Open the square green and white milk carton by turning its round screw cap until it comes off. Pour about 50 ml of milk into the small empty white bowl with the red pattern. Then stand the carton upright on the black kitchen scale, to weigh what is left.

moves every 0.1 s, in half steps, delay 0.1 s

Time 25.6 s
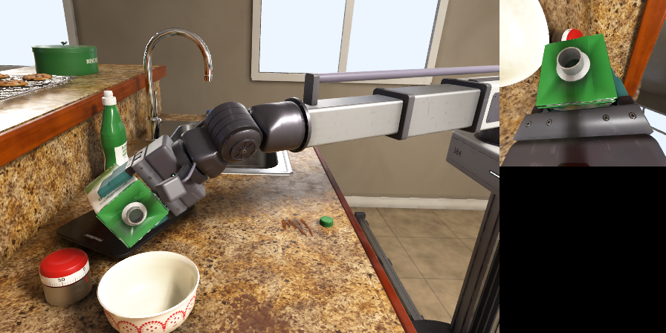C521 R455559362418556489446417487066e517532379

R500486502519500512500
R500486500517500511500
R500488500515500509500
R500490502511500507500
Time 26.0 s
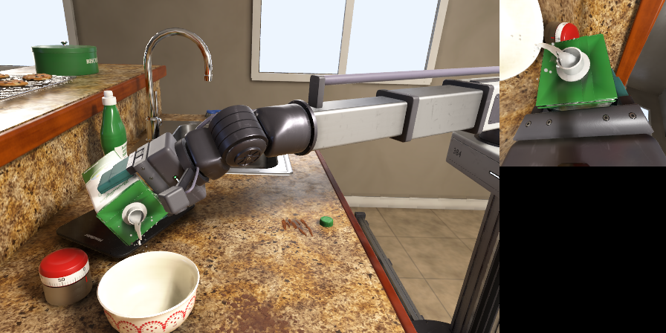C521 R454557362414550495452415478066e518533377

hold
R502496502504500504500
hold
hold
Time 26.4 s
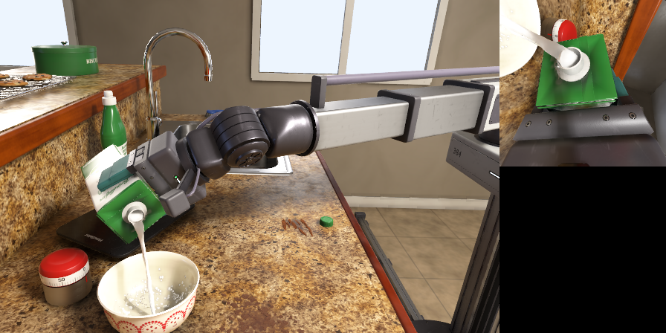C521 R454556362413549497454415474066e519533376

R500498500
hold
hold
hold
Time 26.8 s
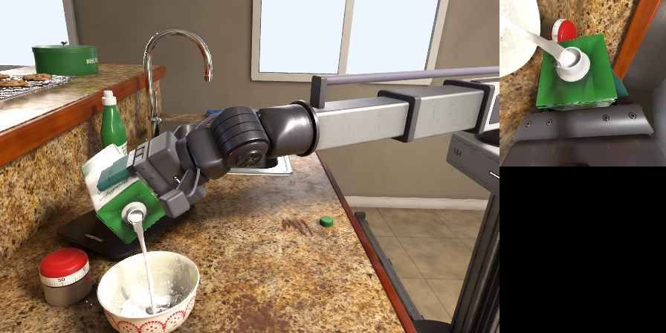C521 R454556362413548497454415474066e519533376

hold
R502498500500500500500
R502502500498500498500
R502504500492500495500
